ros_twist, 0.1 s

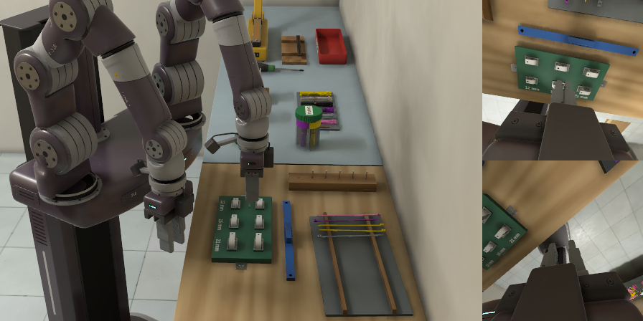R 306 -167 117, 0 0 -100, 0 -100 0, 24. L 338 84 103, -1 2 -100, 50 -87 -2, 5. Base. Camera 1016 -1020 920, -47 73 -49, 84 54 0

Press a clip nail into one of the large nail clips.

right_twist: {linear: {x: 0.000, y: 0.000, z: 0.000}, angular: {x: 0.00, y: 0.00, z: 0.00}}
right_gripper: {position: 0.024}
left_twist: {linear: {x: -0.002, y: -0.182, z: -0.034}, angular: {x: -0.04, y: -0.01, z: 0.00}}
left_gripper: {position: 0.000}
cmd_vel: {linear: {x: 0.000, y: 0.000}, angular: {z: 0.00}}
